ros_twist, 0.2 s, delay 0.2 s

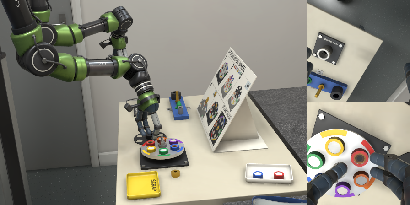R 451 -38 83, 0 -1 -100, -59 81 0, 32, tips 0 -25 145, 12 24 146, -12 24 146. L 309 457 186, 0 0 -100, -43 90 0, 126, tips 0 75 145, 12 -74 147, -12 -74 147. Base. Camera 562 -1539 743, -6 94 -34, 100 4 -7

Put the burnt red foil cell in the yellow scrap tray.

right_twist: {linear: {x: 0.002, y: 0.001, z: -0.040}, angular: {x: 0.00, y: 0.00, z: 0.00}}
right_gripper: {position: 0.025}
right_thumb: {thumb_x: 0.000, thumb_y: 0.018, thumb_z: -0.001}
right_index: {index_x: 0.000, index_y: -0.015, index_z: 0.000}
right_middle: {middle_x: 0.000, middle_y: -0.022, middle_z: 0.000}
left_twist: {linear: {x: 0.000, y: 0.000, z: 0.000}, angular: {x: 0.00, y: 0.00, z: 0.00}}
left_gripper: {position: 0.126}
left_thumb: {thumb_x: 0.000, thumb_y: 0.000, thumb_z: 0.000}
left_index: {index_x: 0.000, index_y: 0.000, index_z: 0.000}
left_middle: {middle_x: 0.000, middle_y: 0.000, middle_z: 0.000}
cmd_vel: {linear: {x: 0.000, y: 0.000}, angular: {z: 0.00}}
